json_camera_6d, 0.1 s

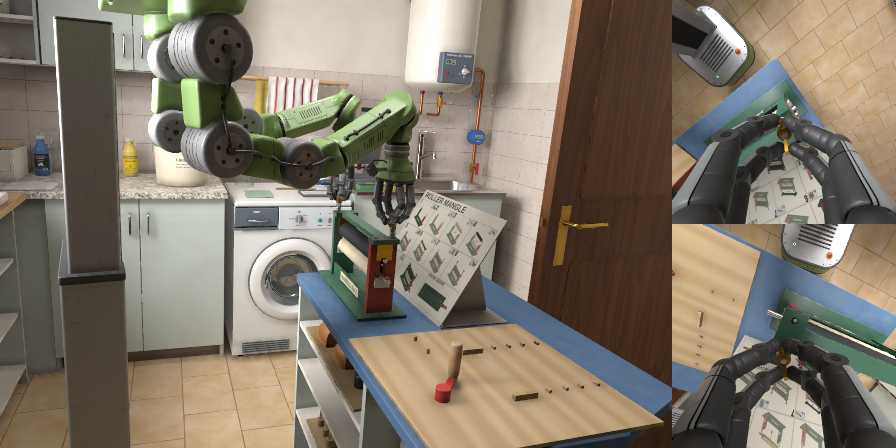R 136 -13 1279, -4 97 24, -66 -20 72, 0, tips 18 -11 147, 18 5 146, -18 9 147, -18 -7 147. L 10 -85 1545, -6 97 23, 35 -19 92, 3, tips 18 6 146, 18 -13 147, -18 -5 147, -18 13 147. Base. Camera 524, 6 -97 -23
{"right": {"position": [0.136, -0.013, 1.279], "rotation": [-0.748, 0.130, -0.651, -0.662, -0.202, 0.721], "gripper": 0.000, "thumb": [0.018, -0.011, 0.147], "index": [0.018, 0.005, 0.146], "middle": [-0.018, 0.009, 0.147], "ring": [-0.018, -0.007, 0.147]}, "left": {"position": [0.010, -0.085, 1.545], "rotation": [-0.933, -0.137, 0.332, 0.354, -0.194, 0.915], "gripper": 0.003, "thumb": [0.018, 0.006, 0.146], "index": [0.018, -0.013, 0.147], "middle": [-0.018, -0.005, 0.147], "ring": [-0.018, 0.013, 0.147]}, "base": [0.000, 0.000, 0.000]}

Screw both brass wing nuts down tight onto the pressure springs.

{"right": {"position": [0.136, -0.013, 1.279], "rotation": [-0.962, 0.026, -0.273, -0.272, -0.230, 0.934], "gripper": 0.000, "thumb": [0.019, 0.009, 0.138], "index": [0.018, -0.016, 0.133], "middle": [-0.018, -0.015, 0.134], "ring": [-0.018, 0.015, 0.134]}, "left": {"position": [0.010, -0.085, 1.545], "rotation": [-0.688, -0.210, 0.695, 0.723, -0.116, 0.681], "gripper": 0.000, "thumb": [0.018, -0.001, 0.142], "index": [0.018, 0.004, 0.140], "middle": [-0.018, 0.008, 0.139], "ring": [-0.018, -0.003, 0.140]}, "base": [0.000, 0.000, 0.000]}
